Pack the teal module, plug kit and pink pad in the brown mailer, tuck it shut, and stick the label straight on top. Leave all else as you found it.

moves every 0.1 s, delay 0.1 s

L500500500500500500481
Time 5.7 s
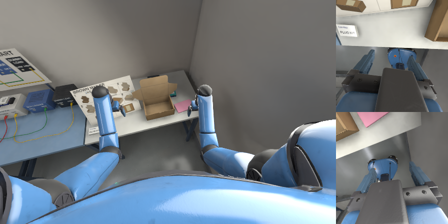C558 R547678357500600500599500512094e549644281 L413673352500600500599500511094e432639278

R500506507501500500500 L493503493500495500500
R500517519503500500500 L483508483500488500500
R499524527504500501500 L477512477500483500500
R499525528505500501500 L475513476500481500500
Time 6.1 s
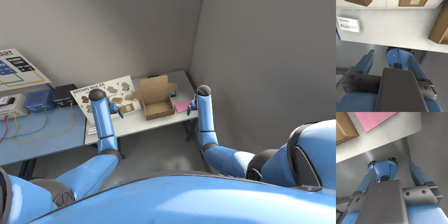C558 R547683362500600502599500512094e549644283 L408676347500600500597500523087e431641276

R499517521504500500500 L474513476500481500500
R500507509 L475513476500482500500
R500501502 L476513475500482500500
L475512475500482501500
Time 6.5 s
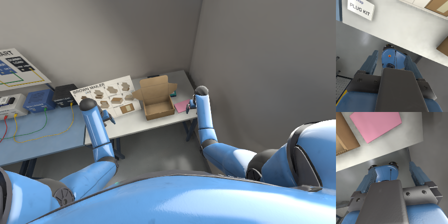C558 R547689369499600506599500512094e549642287 L397682336501600500587499550075e430643267

L475512476500482501500
L475513476500482500500
L475513476500482500500
L475513476499482500500
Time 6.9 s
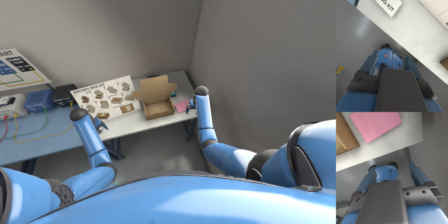C558 R547689370499600506599500512094e549642287 L387687327500600501572499569075e429645261

L475513476499481500500
L475513476500481501500
L476513476500482501500
L476512476500482500500
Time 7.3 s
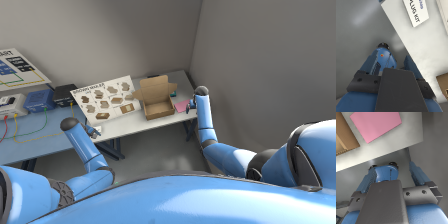C558 R547689370499600506599500512094e549642287 L374693315500600500546500589075e427646257

L475512476500482500500
L475513476500482501500
L475513476500482501500
L475513476500482500500
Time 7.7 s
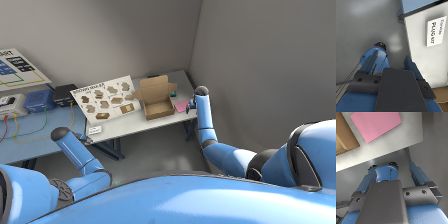C558 R547689370499600506599500512094e549642287 L363699305500600500520500598075e425646254

L475512476500482500500
L475512476499482500500
L482509482499487501500
L492503492500494501500
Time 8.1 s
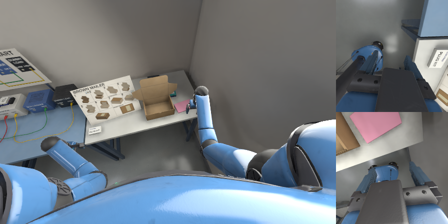C558 R547689370499600507599500512094e549642287 L352705294501600500493500600075e421645253

hold
L501499501
hold
hold
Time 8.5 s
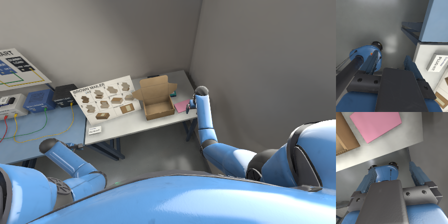C558 R547689370499600506599500512094e549642287 L352705293500600500490500600075e420645252

hold
B503499501
B507497502
B512495504
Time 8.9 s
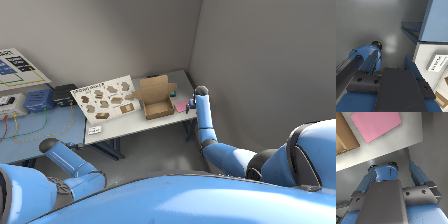C558 R547689370500600507599500512094e549642287 L352705294500600500490500600075e420645253

B516494505
B520493507
B524491508
B527489509
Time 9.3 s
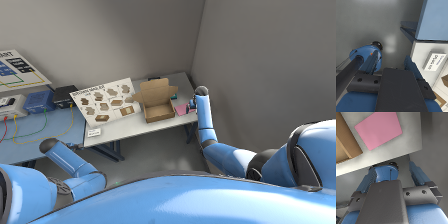C558 R547689370499600507599500512094e549642285 L352705293500600500490500600075e420645251

B530488510
B532488511
B534487511
B536486512
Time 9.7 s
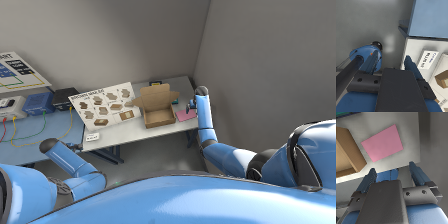C558 R547689370499600507599500512094e549642285 L352705294500600500490500600075e420645251

B537486513
B537487512
B536487512
B535486512
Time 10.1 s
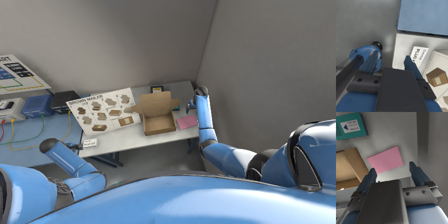C558 R547689369499600506599500512094e549642284 L352705293500600500490500600075e420645250

B534487511
B532488510
B529489510
B526490509
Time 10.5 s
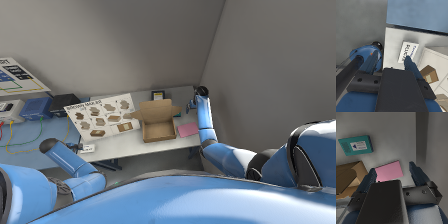C558 R547689369499600506599500512094e549642287 L352705293500600500490500600075e420645252

B522492508
B518493506
B514494504
B510496503
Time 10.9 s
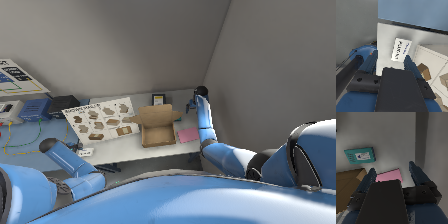C558 R547689369499600506599500512094e549642285 L352705293500600500490500600075e420645251

hold
hold
hold
hold
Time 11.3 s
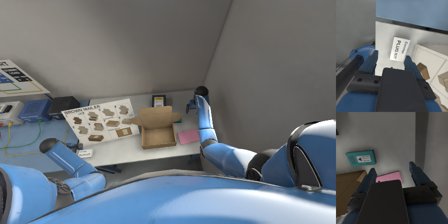C558 R547689369499600506599500512094e549642286 L352705293500600500490500600075e420645252

hold
hold
hold
R496500503501493501500 L500501515500500500494
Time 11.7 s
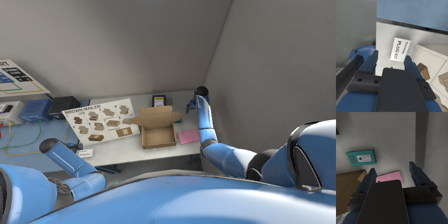C558 R547689370499600507599500512094e549642287 L352705293500600500490500600075e420645252

R492499506502485502500 L499502526500501500500
R491499507502483502500 L498501519
R491500507502483503500 L499500506500500500505
R491500506502483503500
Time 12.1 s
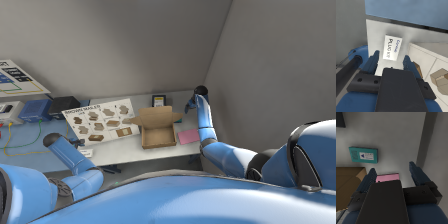C558 R544689372495600508595502532094e549642288 L351706301500600500491500600069e418644256

R491500506502483502500 L501499500
R491500506502483502500
R491501505503483503500
R490502504502483503500
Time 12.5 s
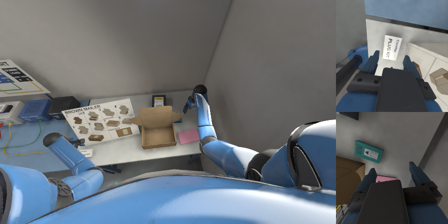C558 R539689375489599509583504556094e549641290 L351705301500600500491500600069e417644256

R489504503502483502500
R489505503502483503500
R489506501502483503500
R489507500503483503500
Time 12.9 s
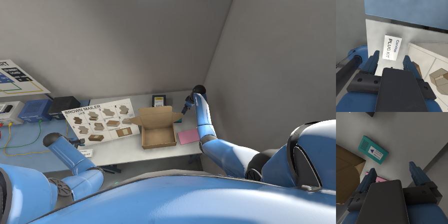C558 R535691376482598508565505576094e549640291 L351706301500600500491500600069e418644256

R489509499503483502500
R489510498502483502500
R488510498502483503500
R487512497502483503500
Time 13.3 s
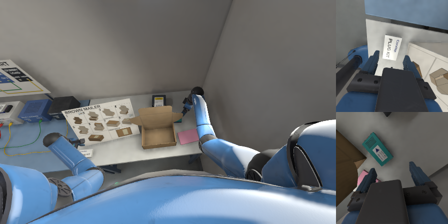C558 R530695376477597507543504590094e548640292 L351705301500600500491500600069e418644256

R488513496502483502500
R488513495502483502500
R488513495502483503500
R488513495502483503500
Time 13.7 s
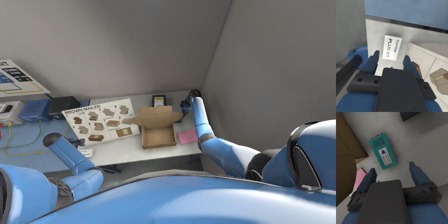C558 R524701374472596503518502598094e547639293 L351706301500600500491500600069e418644256

R489512495502484502500
R493507497502491501500
hold
R500500500
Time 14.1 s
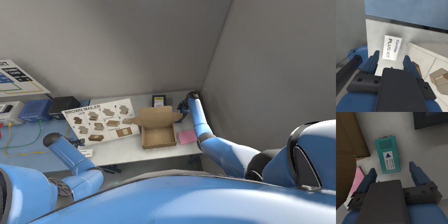C558 R520705372469595500499500600094e546638294 L351706301500600500491500600069e418644256

R501500500500500500500
hold
R500501500 L500502500
R497512500500499500500 L500514499
R494524500 L500525499
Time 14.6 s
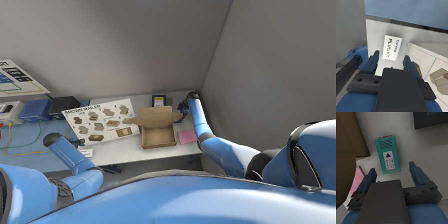C558 R520706373469595500499500600094e546638294 L351706301500600500491500600069e417644256

R492528500 L500529500
R491526499500500500460 L500527500500500500460
R494517499500500500460 L500519500500500500460
R498509500500500500460 L500510500500500500460
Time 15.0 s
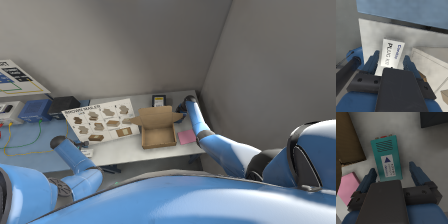C558 R517717373469595499498500600094e545636297 L352718301500600500491500600069e416643257

hold
R501500500501500500460 L501500499500500500460
R501500500500500500460 L501500500500500500490
R500500500500500500490 L500500500500500500490
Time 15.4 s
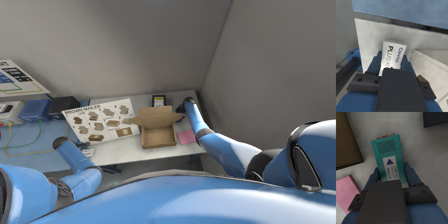C558 R517719373469595499498500600066e544636299 L351720301500600500491500600053e415643257

R500500500500500500490 L500500500500500500490
R500500500500500500490
hold
hold
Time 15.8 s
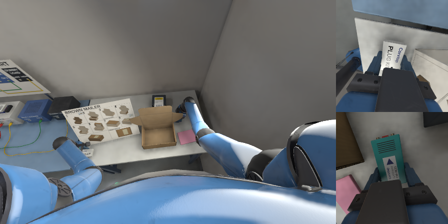C558 R517719373469595499498501600066e544635299 L352720301500600500491500600053e416643257

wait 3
R507483500500501500500 L501481500
R515467501500503500500 L505464501500502500500
R521468503501509500500 L516465503500509500500
R525477504500515500500 L528476504500515500500
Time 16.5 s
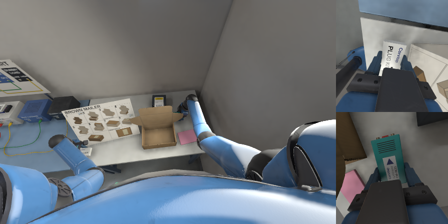C558 R521711373469595501502500600066e546638295 L353711301500600500494500600053e418644256

R525484504500518500500 L532485506500517500500
R523489504500518499500 L533491507500518500500
R521492502499518499500 L533493508500519500500
R519492500499518500500 L533493508500519499500
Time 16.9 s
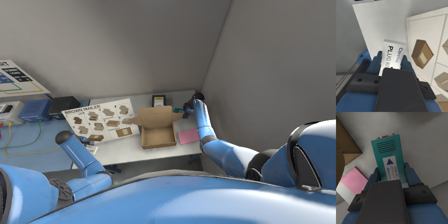C558 R531705375472596508529500596066e549640291 L367705304499600500521500598053e426647252

R517492496500518500500 L533494507500518499500
R517491493500518499500 L534494506500518500500
R515491490500517499500 L534493506500518500500
R514492489500517499500 L533493506500518499500
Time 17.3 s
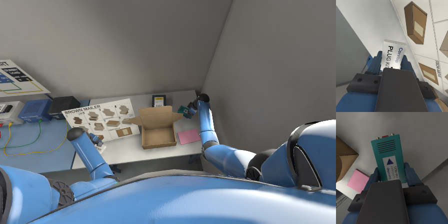C558 R539701373476596515554500584066e551643285 L382702307499600500547501588053e434648248

R513492487499518499500 L533493507500518499500
R512492485499518500500 L533493507500518499500
R510492483499518500500 L532494507500518500500
R510492480499518499500 L533494507500518500500
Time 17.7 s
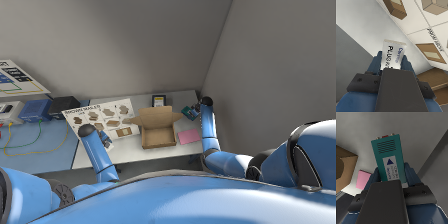C558 R545698367482596520575501566066e551646276 L397699310500600499570501572053e439649244

R509492476499517499500 L533493506500518499500
R507492471499517499500 L533493506500518499500
R504492464499517500500 L533493507500518499500
R502492456499517500500 L533493507501518499500
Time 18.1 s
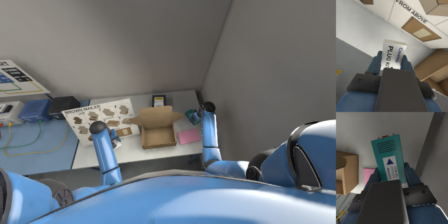C558 R548695355489597523590500543066e551648265 L411696313499600499587501550053e442649241

R500492451499517499500 L533493507501518499500
R495492450498516499500 L533493506500518500500
R484494454498514500500 L533493506500518500500
R471496463499511500500 L531494506500517499500
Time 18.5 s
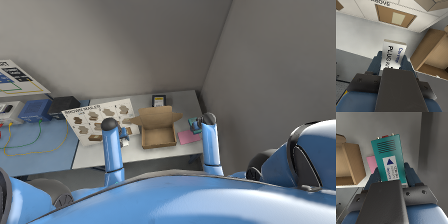C558 R547691334496597523598500519066e550649245 L426693317499600500597501524053e443649240

R459498477499506500500 L519496504500511499500
R451499490
R447500497500500501500
R445500499
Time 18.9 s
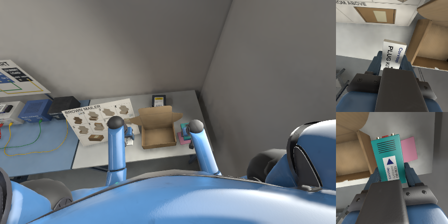C558 R529691325498597522599499511066e554648237 L433692318500600500599500511053e443649240

R445500498
R446500498 L500500500
R446500498
R450500499
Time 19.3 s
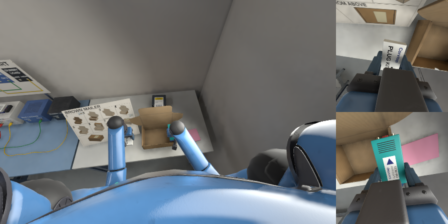C558 R506691324498597522599499511066e554649246 L433692318500600500599500511053e443649240

R468499500
R488499500
hold
R500499500
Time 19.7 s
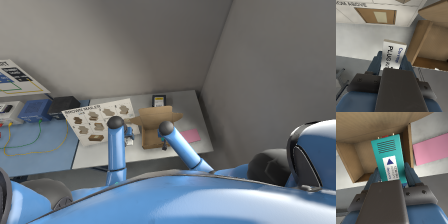C558 R495691324498598522599500511066e549649252 L433692318500600500599500511053e443649240

hold
hold
hold
R498499501
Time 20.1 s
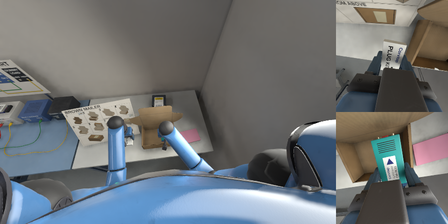C558 R494691324497597522599500511066e548649253 L433692318500600500599500511053e443649240

hold
hold
hold
R500517503
R499534507
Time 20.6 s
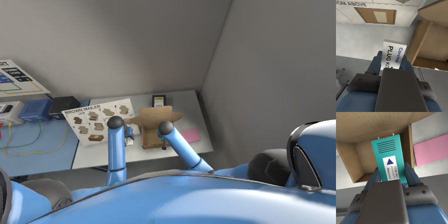C558 R494691324498597522599500511066e548649253 L433692318500600500599500511053e443649240

R499541505
R499541502
R500539499
R500535499500499500514
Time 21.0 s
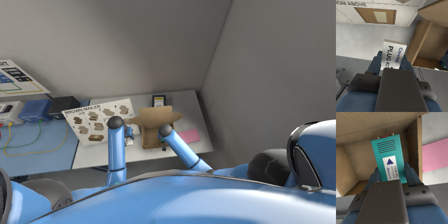C558 R494708326498598522599500511066e548649253 L433692318500600500599500511053e443649240

R501523499500500500512
R501510499
R501504499500500500500
hold
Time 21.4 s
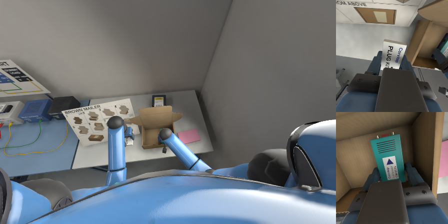C558 R494718326498598522599500511080e548649254 L433692318500600500599500511053e443649240

hold
hold
hold
hold
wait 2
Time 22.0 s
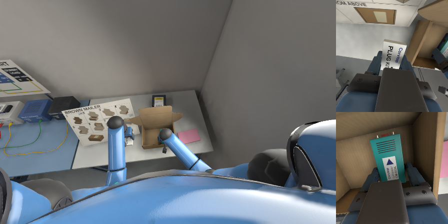C558 R494719326497597522599500512078e548649254 L433692318500600500599500511053e443649240

R501500499
hold
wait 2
R500477499
R501455498500500500516
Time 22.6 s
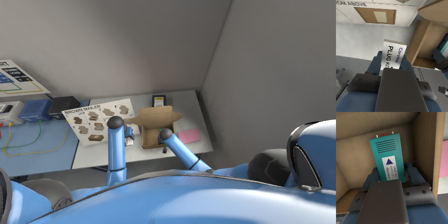C558 R494719326497597522599500512078e548649254 L433692318500600500599500511053e443649240

R503448498
R509451499 L503499500
R525463504501500500500 L517499503
R540476509501499500500 L533499507
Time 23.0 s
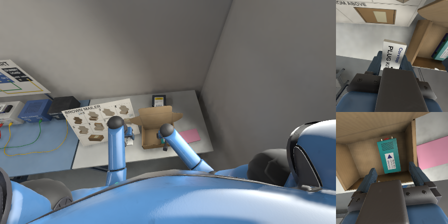C558 R496698326497597522599500512094e550649252 L433692318500600500599500511053e443649240

R548484511501499500500 L541500508
R550490514502499500500 L542500508
R547500520504498500500 L541499508
R543509526507497500500 L540499508
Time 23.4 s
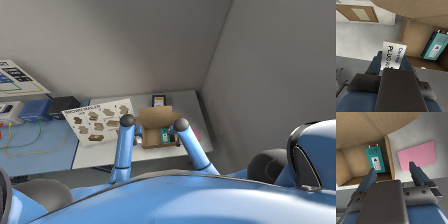C558 R512691329496597524599501513094e553649246 L447692321499600500599501511053e444649243

R534520530508496501500 L540500508500499499500
R525529533509495501500 L537500507
R520534535510494501500 L523499505
R517533533510495501500 L508500502
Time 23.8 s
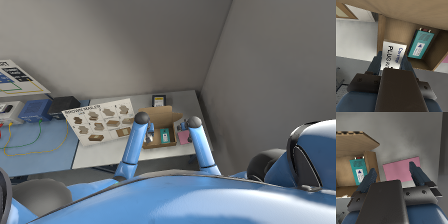C558 R530699343492594534598501519094e552649245 L467692325499600500599501512053e446649249

R511520520
R504506507503499500500
L499499499
hold
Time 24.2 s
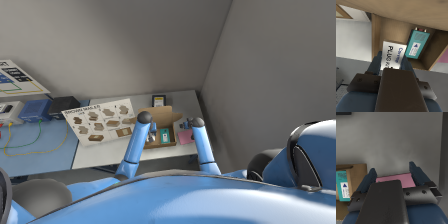C558 R535708352489590542597500524094e550649248 L469692325500600500599500512053e446648249

hold
hold
hold
R500500501
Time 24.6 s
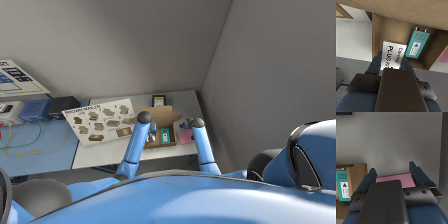C558 R535708352489590542597500524094e551649248 L469692325500600500599500512053e446649250

hold
hold
hold
L500515510
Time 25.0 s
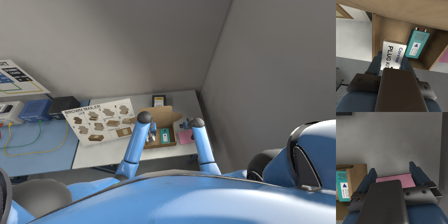C558 R535708352489590542597500524094e551649248 L469692325500600500599500512053e446649250

L500532518
L500541513
L500543505
L499541500
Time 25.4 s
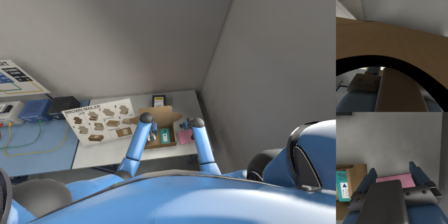C558 R535708352489590542597500524094e551649248 L469706330500600499599500512053e447648253

L499536499501500500515
L500524499
L500511499
L500503500
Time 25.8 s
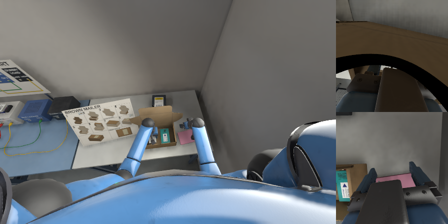C558 R535708352489590542597500524094e551649248 L469719330500600500599500512053e447648254

hold
hold
hold
hold
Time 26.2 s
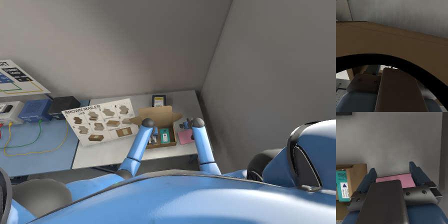C558 R535708352489590542597500524094e551649248 L468720330500600500599500512064e447648254

hold
hold
R498515499 L500479499
R497528498 L500457498
R499527496 L499450497
